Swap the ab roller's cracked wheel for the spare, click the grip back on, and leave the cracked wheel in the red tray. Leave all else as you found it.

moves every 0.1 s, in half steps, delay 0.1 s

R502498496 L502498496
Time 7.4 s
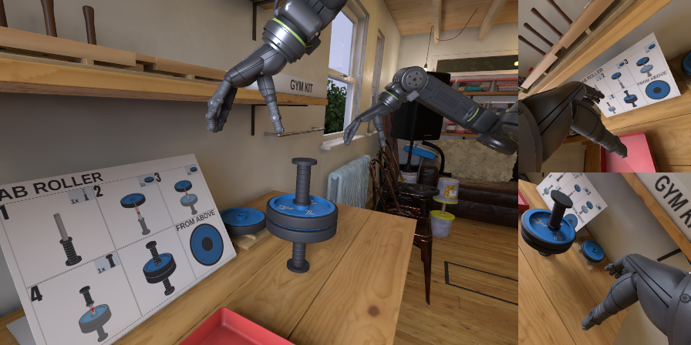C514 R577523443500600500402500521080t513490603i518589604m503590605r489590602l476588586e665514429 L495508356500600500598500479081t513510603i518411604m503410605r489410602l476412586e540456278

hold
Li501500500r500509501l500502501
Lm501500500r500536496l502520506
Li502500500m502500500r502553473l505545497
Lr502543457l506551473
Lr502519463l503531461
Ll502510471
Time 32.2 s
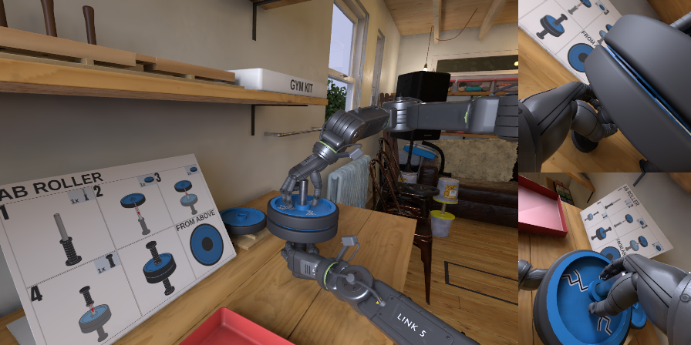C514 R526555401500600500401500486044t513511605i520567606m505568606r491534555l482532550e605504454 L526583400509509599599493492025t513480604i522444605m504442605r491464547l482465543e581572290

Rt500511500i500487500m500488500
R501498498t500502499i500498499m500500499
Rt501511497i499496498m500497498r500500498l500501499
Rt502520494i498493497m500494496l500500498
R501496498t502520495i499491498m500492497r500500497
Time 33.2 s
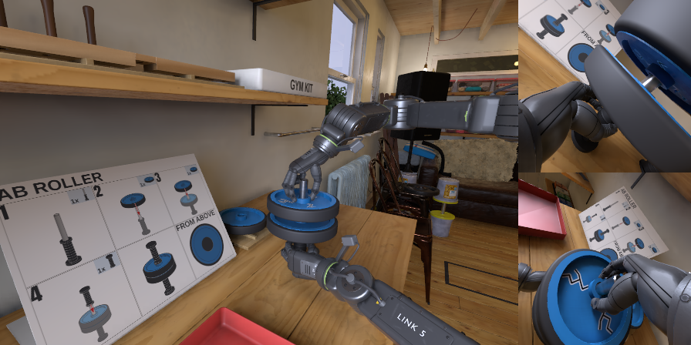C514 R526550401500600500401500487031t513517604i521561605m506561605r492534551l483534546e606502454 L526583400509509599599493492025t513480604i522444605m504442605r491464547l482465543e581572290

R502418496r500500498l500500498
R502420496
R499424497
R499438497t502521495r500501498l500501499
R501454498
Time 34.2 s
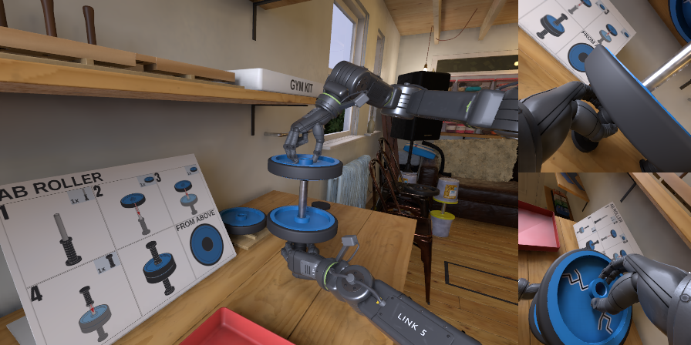C514 R526528401500600500401500487031t513517604i521561605m506561605r492535548l482534543e605494453 L526583400509509599599493492025t513480604i521444605m506442605r491464547l482465543e581571290

R488494471500498500500
R477490447500494500500
R467486428500492500500
R459486407500490500500e419482455
R452490391500490500500e409480443
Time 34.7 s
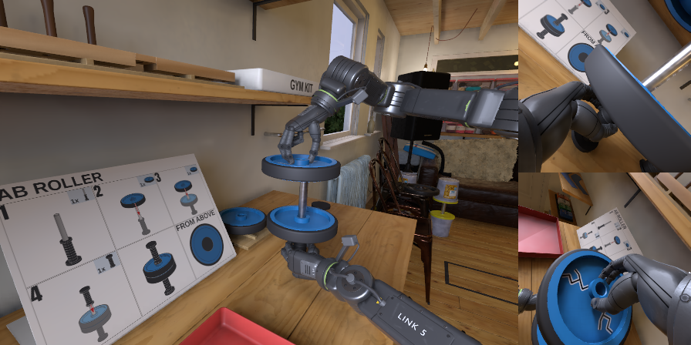C514 R521527391501600500401501483031t513517604i521561605m506561605r492535548l482534543e598493450 L526583400509509599599492492025t513480604i521444605m506442605r491464547l482465543e581571290

R451498384499488502500e407486433
R451508382501488503500e411494428
R453520383499486502500e417500424
R457532385499486502500
R460544388499486502500
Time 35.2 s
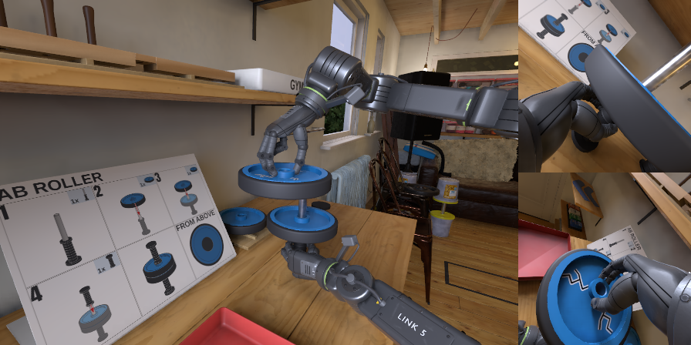C514 R510528366501600500403501474031t513517604i521561605m506561605r492535548l482534543e578490436 L526583400509509599599492492025t513480604i521444605m506442605r491464547l482465543e581571290

R463556391499486502500
R464564394499486502500
R466566395499488502500
R465566397499488502500e452536408
R465566397499488502500e459536407 Lt502468487
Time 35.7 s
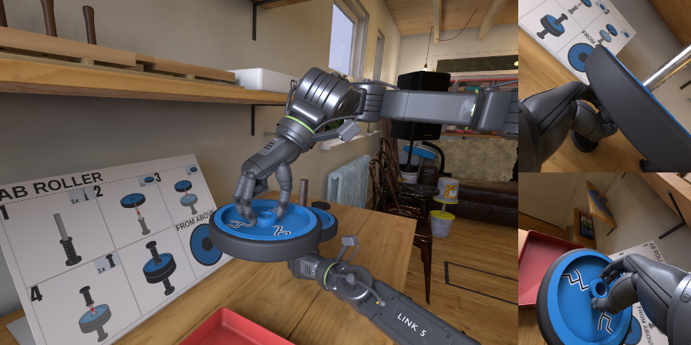C514 R501542342501600500407501464031t513517604i521561605m506561605r492535548l482534543e563496417 L526583400509509599599492492025t513480604i521444605m506442605r491464547l482465543e581571290

R464568398499488502500e463538400
R465570401499488502500e471544399
R466578410499488502500e480550403
R470590420499488502500t503521494r500501499l500501499
R477602436e500582418
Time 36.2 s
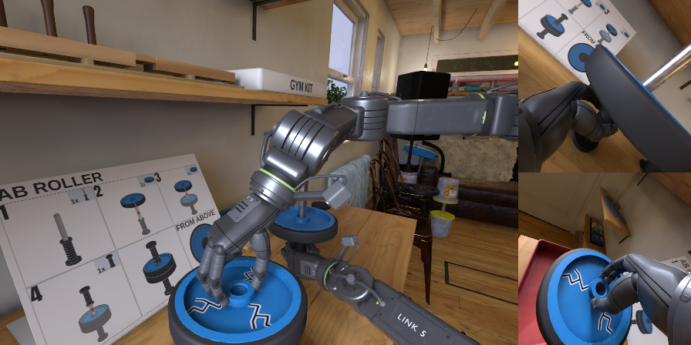C514 R493558321501600501410501455031t513517604i521561605m506561605r492535548l482534543e556504395 L526583400509509599599493492025t513480604i521444605m506442605r491464547l482465543e581571290

R482612454
R492610473e517588449
R496602488e519576460
R502580496
R502558501
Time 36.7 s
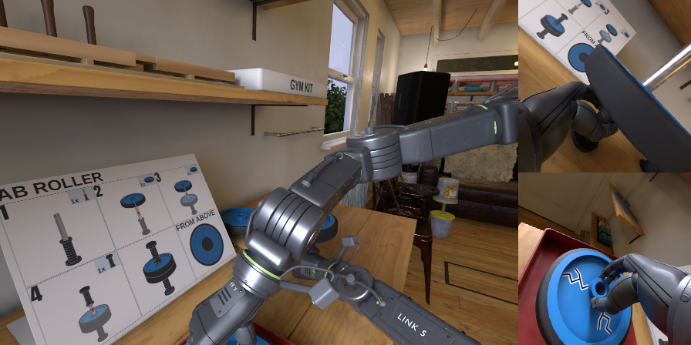C514 R490581312501600500412501453031t514517604i521561605m506560605r492536547l482535542e557522380 L526583400509509599599493492025t513480604i521444605m506442605r491464547l482465543e581571290

R502540501
R502526501
R502514501
hold
R502500501
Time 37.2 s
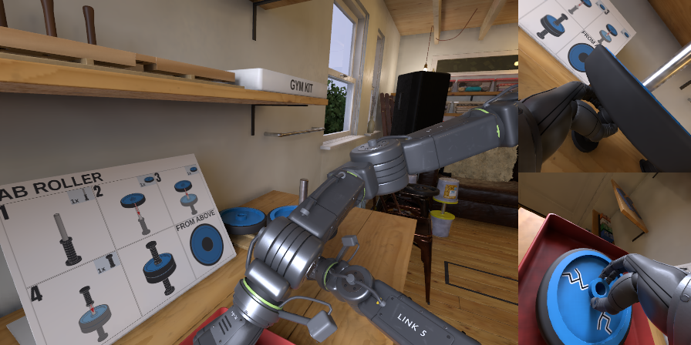C514 R490589312500600500412501453031t514517604i521561605m506560605r492536547l482535542e559527377 L526583400509509599599493492025t513480604i521444605m506442605r491464547l482465543e581571290

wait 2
Rt501511498i499494499m500495499
Rt500499500i500499500m500499500
R502498501i500501500m500501500
Rt500499500i500502500m500502500
Rt500499500i500502500m500502500
R502496501t500498500i500503500m500503500
R502486501t500492500i500508500m500508500r500500502l500499503
R502470501t499488500i499513500m500513500r500499503l500499502
R503446508t499484500i499517500m500517500r500498506l501498504
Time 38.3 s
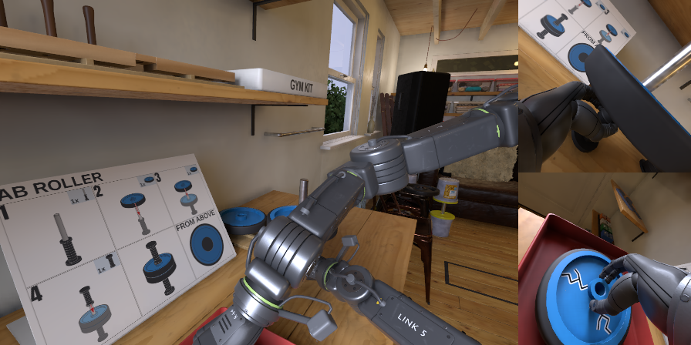C514 R490588312500600500412500453041t514512605i521566605m506566605r492535547l482535543e559527378 L526583400509509599599493492025t513480604i521444605m506442605r491464547l482465543e581571290

R504426517t499484499i499516500m500516500r500499505l500499502
R505414541500502500500r500500503l501498503e488456560
R505412565500506500500r500500502l501499502e492452577
R506420589500512500500t500499500r500500502l501499502
R506430604500516500500
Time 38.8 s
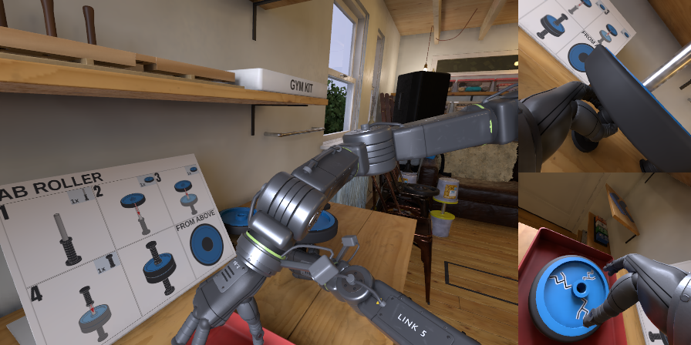C514 R490573318500600500411500455080t512492604i520587605m506586605r492534553l482532548e557520388 L526583400509509599599493492025t513480604i521444605m506442605r491464547l482465543e581571290

R507442613501518498500l500500501
R507450618501518498500r500500501
R507456618501518498500e528476590
R508460620501516498500l500501501e533476587
R510462621501516498500e538476585
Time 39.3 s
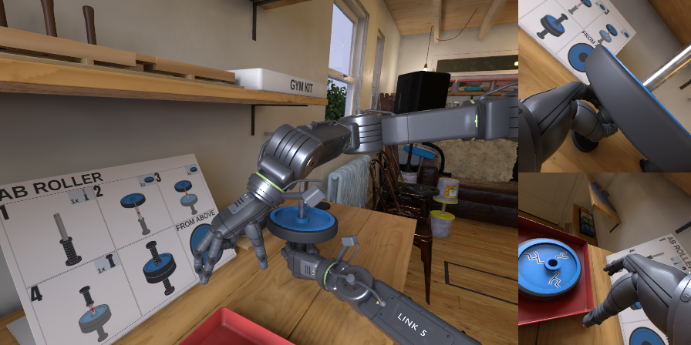C514 R491560343499600500406499467080t512492604i520587605m506586605r492534555l482532549e561513410 L526583400509509599599493492025t513480604i521444605m506442605r491464547l482465543e581571290

R512466622501516498500e542482580
R516474624501518498500e548482578
R516478624500520500500
R518484624500520500500
R518490622501520498500
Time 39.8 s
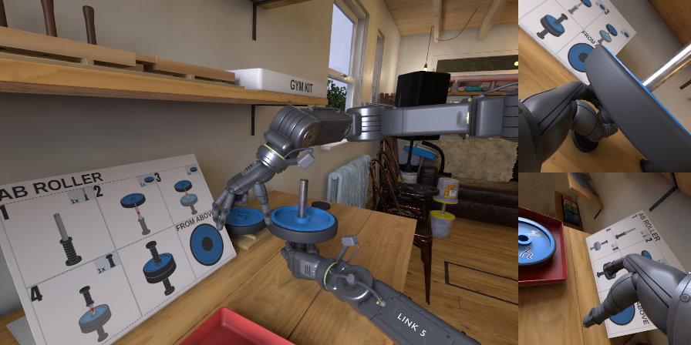C514 R493553370499600500402499479080t512492604i520587605m506586605r492534556l482533550e571509428 L526583400509509599599493492025t513480604i521444605m506442605r491464547l482465543e581571290

R516500624501520498500
R511506624501520498500
R505512623500520500500e548498542
R499516623500518500500e544496536 Lt503468487m498515494
R495522621500518500500
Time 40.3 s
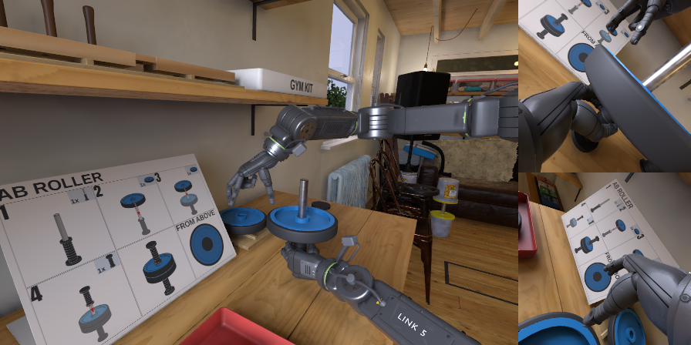C514 R496553398500600500400500495080t512492604i520587605m506586605r492534556l482533550e583509441 L526583400509509599599493492025t513480604i521444605m506442605r491464547l482465543e581571290

R489526621502518501500
R485530619502518501500
R481534618502516501500
R478538614500518500500
R473540612500518500500
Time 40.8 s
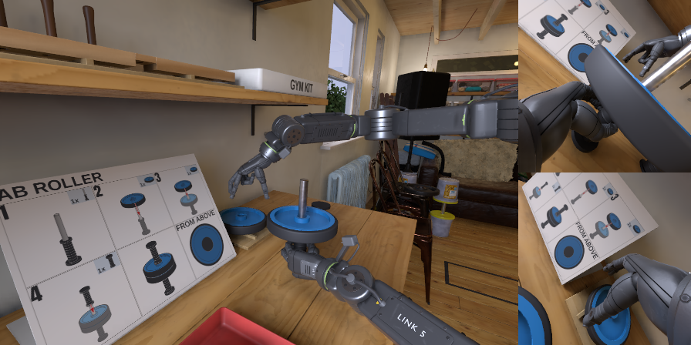C514 R493559426500600500400500508080t512492604i520587605m506586605r492534556l482533550e589510445 L526583400509509599599493492025t514480604i521444605m505442605r491464547l482465543e581572289

R473550606502518501500
R475560598502516501500e465524470
R481570577e466528466
R487570553502506501500
R493562527
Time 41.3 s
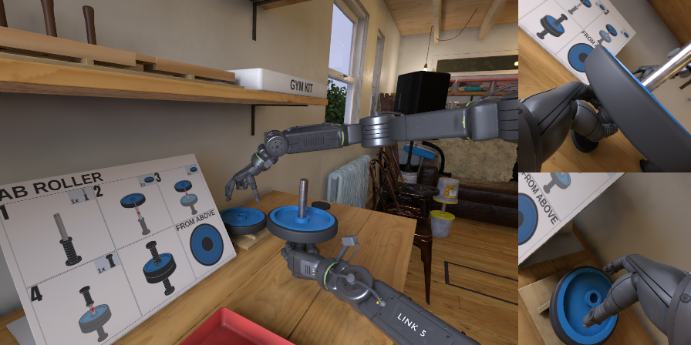C514 R488571449500600499402501520080t512492604i520587605m506586605r492534556l482533550e584515441 L526583400509510599599493492025t514480604i521444605m505442605r491464547l482465543e581571290

R496544509
R500524500
hold
R502502496502500501500
hold
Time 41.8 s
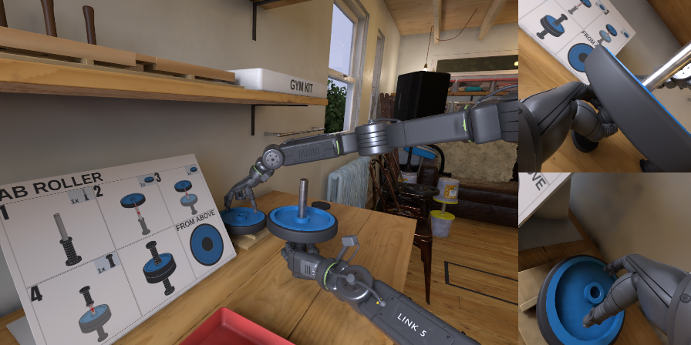C514 R487581453500600499402500521080t512492604i520587605m506586605r492534556l482533550e581520437 L526583400509509599599493492025t514480604i521444605m505442605r491464547l482465543e581571290

hold
hold
hold
R502510501t500507500i500495500m500494500
R502522501t500513500i500490500m500489500
R500526500t500513500i500489500m500488500
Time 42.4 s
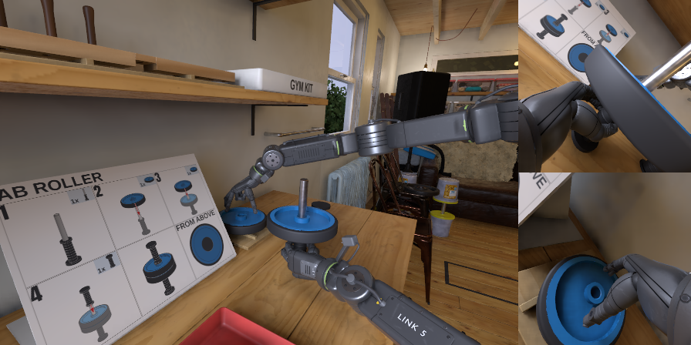C514 R486581453500600500402500521078t512494604i520585606m506585605r492534556l482533550e581520437 L526583400509509599599493492025t514480604i521444605m505442605r491464547l482465543e581571290

R501518498t500512500i500490500m500488500
R502510496t500513500i500489500m500488500
Rt500512500i500489500m500488500
Rt500511500i500489500m500488500
R503498499t500503500i500488500m500488500
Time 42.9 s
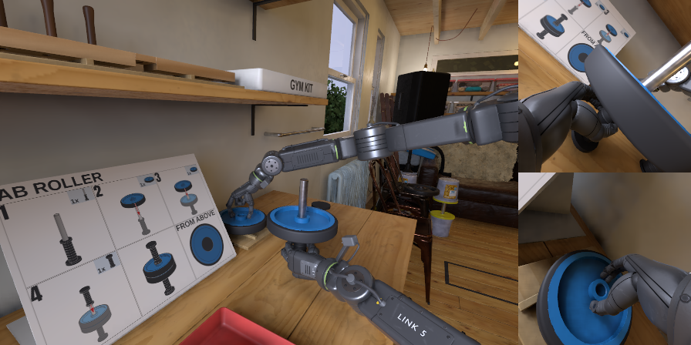C514 R486585453500600500402500521039t512514604i520567606m506565605r492534556l482533550e580522435 L526583400509509599599493492025t514480604i521444605m505442605r491464547l482465543e581571290

Ri500497500m500498500
Rt501510498i499498499m499496498r500500498l500500499
Rt502521495i499496498m499494496l500500498
R501496498t502519495r500500497 Lt502468487
R501484498t501516497i500493499m500491498l501500498
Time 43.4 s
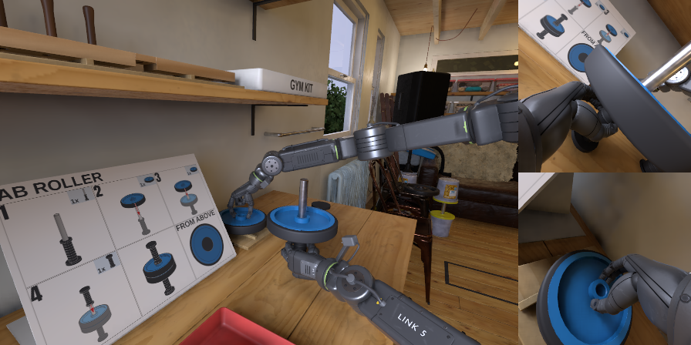C514 R486586454500600500402500521032t513516604i520561605m505561605r492534554l482533549e580522435 L526583400509509599599493492025t514480604i521444605m505442605r491464547l482465543e581571290

R503468497t501514497r500500498l501500498
R514446497t500515497i499491498m500490497r500500498
R530428495t501518496i499491498m500489497r500500498l500500498
R558420496500496500500t501520495i498490498m500488496r500500498l500500498
R585424494500492500500t501522494r500500498e587456571
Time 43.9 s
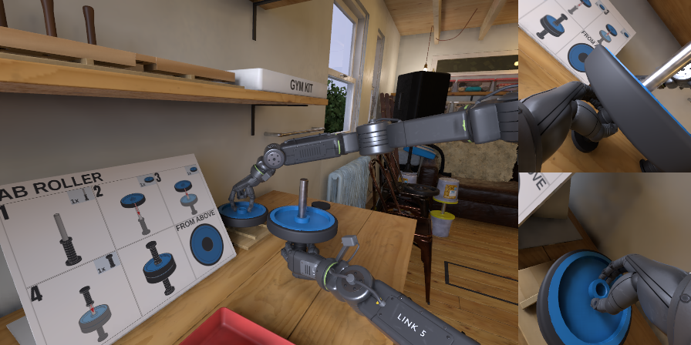C514 R488578454500600500402500521031t513517604i520561605m505561605r492534551l483533546e584519439 L526583400509509599599493492025t513480604i521444605m505442605r491464547l482465543e581571290

R601428492500488500500r500500498l500500498
R608432486498488499500
R603426476498488499500
R596420468498488499500r499501499l500501499
R579412455499488497500
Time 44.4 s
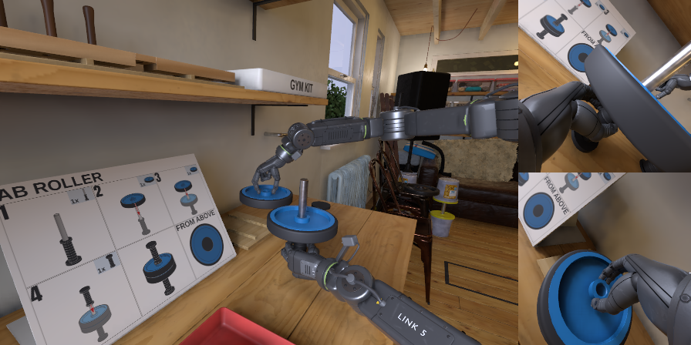C514 R508562452499600501401499514031t512517604i520561605m506561606r492534549l482533544e606510454 L526583400509509599599493492025t513480604i521444605m505442605r491464547l482465543e581571290

R564404446499488497500
R542398435499488497500
R526396428498486499500r500501499l500501500
R514400419498486499500
R508404412498486499500e473476497
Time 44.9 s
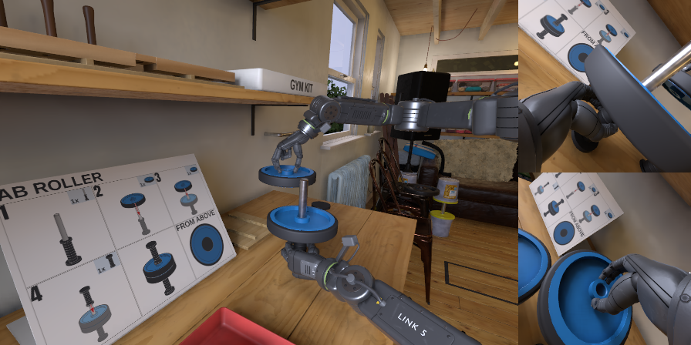C514 R521542440499600501400499505031t512517604i520561605m506561606r491535548l482534543e618503457 L526583400509509599599493492025t513480604i521444605m505442605r491464547l482465543e581571290

R508414404499488497500e465472490
R510428394499486497500
R513452384498484499500
R517474381500484500500
R519498391500486500500
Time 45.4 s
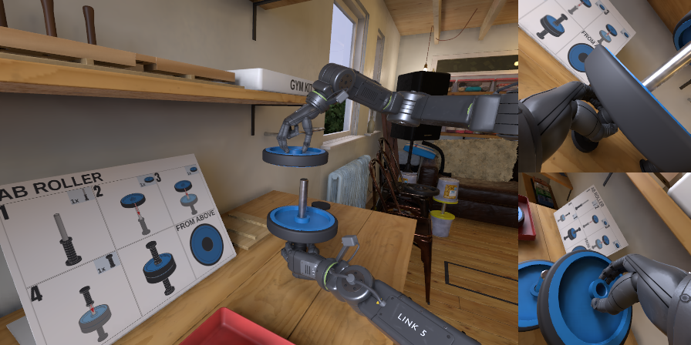C514 R523525419500600500400500495031t512517604i520561605m506561606r491535547l482535543e611499456 L526583400509509599599493492025t513480604i521444605m505442605r491464547l482465543e581571290

R517514407500486500500 Lt501468487
R514522436
R507522462
R505514483
R503506493498500499500
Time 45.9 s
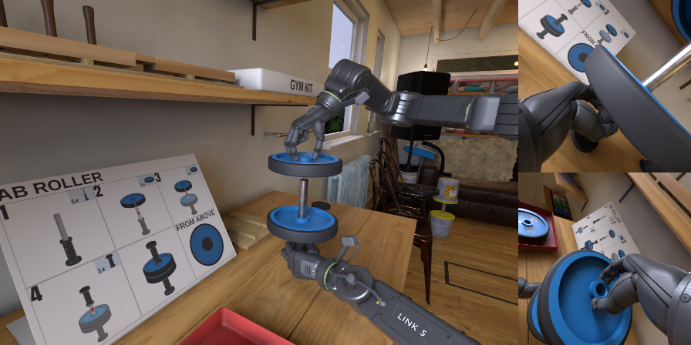C514 R526527401499600501401500487031t512517604i520561605m506561606r491535547l482535543e605499454 L526583400509509599599493492025t513480604i521444605m505442605r491464547l482465543e581571290

R502500496
hold
hold
R502506496
R502514496501498503500
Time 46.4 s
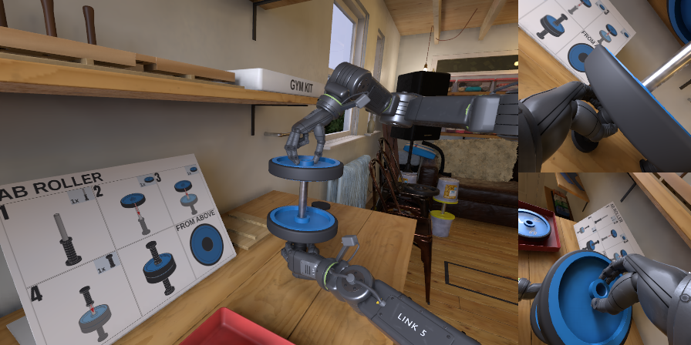C514 R527529400500600500401500487031t512517604i520561605m506561606r491535547l482535543e605500454 L526583400509509599599493492025t513480604i521444605m505442605r491464547l482465543e581571290

R502518496
R502518496
R502518496
R501522498
R501538498
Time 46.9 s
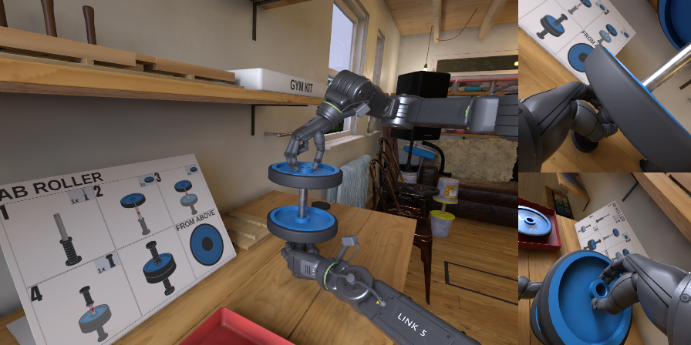C514 R526533400499600500401499486031t512517604i520561605m506561606r491535547l482535543e605501454 L526583400509509599599493492025t513480604i521444605m505442605r491464547l482465543e581571290

R503556499
R503570497e503520499
R502576496e501520498
R502568496
R501556498
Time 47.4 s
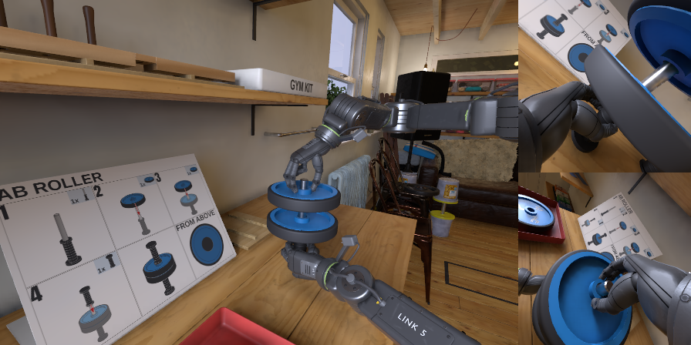C514 R526547400499600500401499486031t512517604i520561605m506561606r491535547l482535543e606505454 L526583400509509599599493492025t513480604i521444605m505442605r491464547l482465543e581571290

R503540499
R503528499
R502514496t503522495r500501500
hold
R501500498
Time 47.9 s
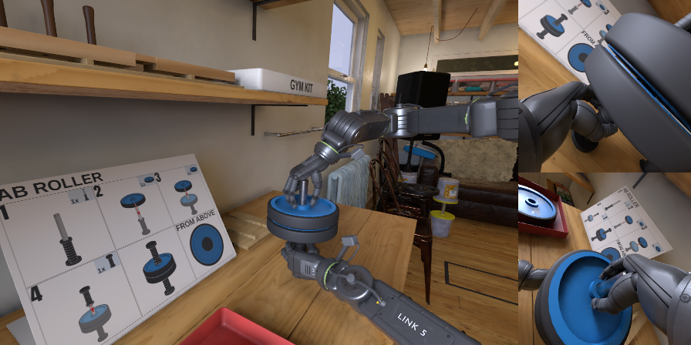C514 R526555400499600500401499486031t512517604i520561605m506561606r492536547l482535543e607508454 L526583400509509599599493492025t513480604i521444605m505442605r491464547l482465543e581571290

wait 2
Rt501516496i499493498m499491497
R501498498t500506499i500498499m500497499
Rt500499500i500501500m500501500
Rt500499500i500501500
Rt500498500i500502500m500502500
R502496496t500498500i500502500m500502500
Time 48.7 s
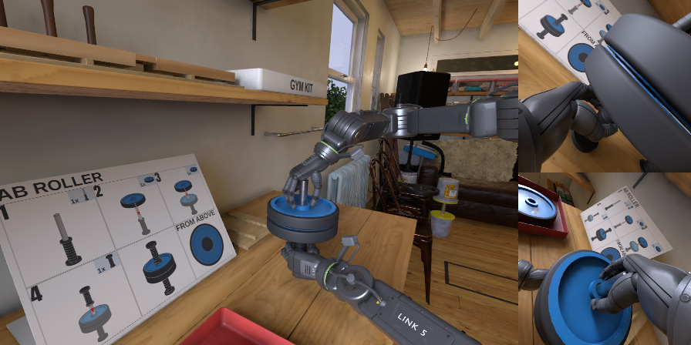C514 R526555400499600500401499486035t513515605i520563605m505563606r492536547l482535543e606509454 L526583400509509599599493492025t513480604i521444605m505442605r491464547l482465543e581571290

R502484496t500495500i500505500m500505500r500499501l500499501
R501470498t500491500i500510500m500510500r500500503l500500502
R501446498t500487500i500514500m500514500r500499504l500499503
R503426499t500484500i500516500m500516500r500499502
R503408499t500484498i500516498m500517499r500498503l501498503
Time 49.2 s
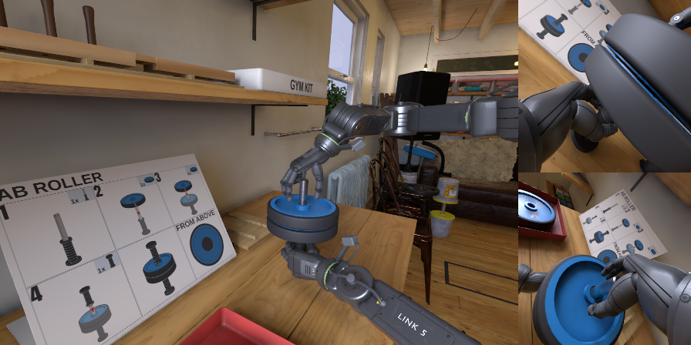C514 R526549400499600500401499486060t512503605i520576606m505576606r492535551l481534545e606507454 L526583400509509599599493492025t513480604i521444605m505442605r491464547l482465543e581571290

R507402505t500489498i500510499r500499503l501499503
R516412528500498500500i500505499r500499503l501499503
R531430556501494498500
R544456586501490498500r500500502
R553478602501488498500l500500501
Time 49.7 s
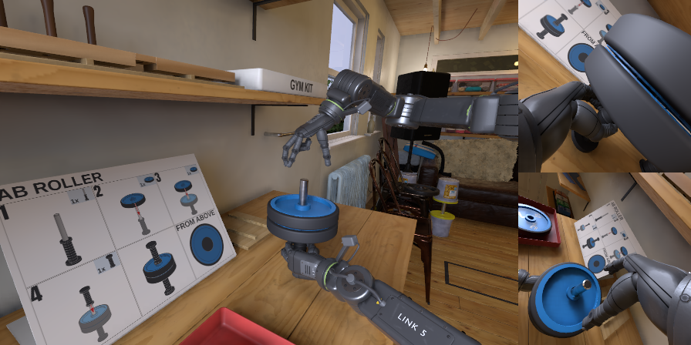C514 R530530407499600500401499484080t512489603i520587605m505590605r492533554l482532549e610501455 L526583400509509599599493492025t513480604i521444605m505442605r491464547l482465543e581571290

R555496607500486500500
R557508608500484500500
R554526605501484498500
R551548597501486498500
R542572580501490498500
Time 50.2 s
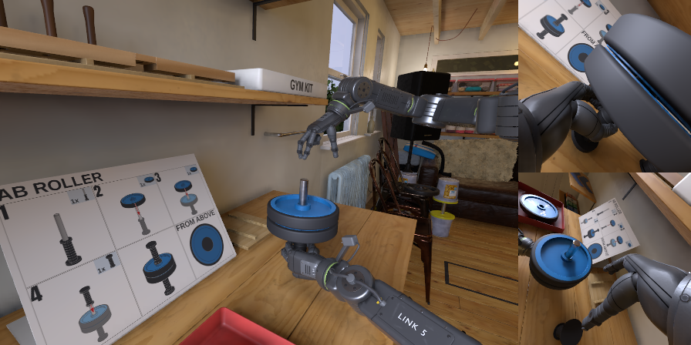C514 R542532431499600500404499472080t512489603i520586605m505590605r492534555l482532550e633500458 L526583400509509599599493492025t513480604i521444605m505442605r491464547l482465543e581571290

R534592564
R523608544
R516614528
R509608515
R507594505
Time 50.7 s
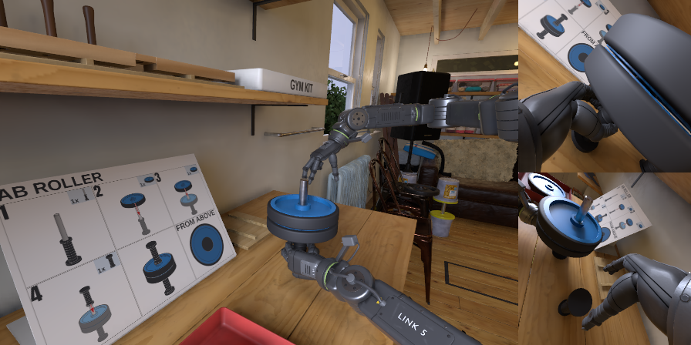C514 R548554443500600500405500469080t512489603i520586605m505590605r492534555l482532550e643501457 L526583400509509599599493492025t513480604i521444605m505442605r491464547l482465543e581571290

R503570499
R502546496
R502524496
hold
hold
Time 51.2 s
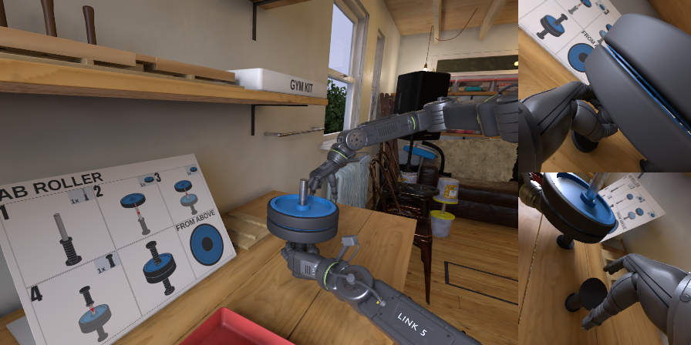C514 R548567443500600500405500469080t512489603i520586605m505590605r492534555l482532550e641502458 L526583400509509599599493492025t513480604i521444605m505442605r491464547l482465543e581571290

hold
R500516500t500503501i500499500m500496500
R500530500t500508501i500493500m500491500
R502528501t500511501i500490500m500487500
Rt500512500m500487500
Rt500512500i500492499m500487500
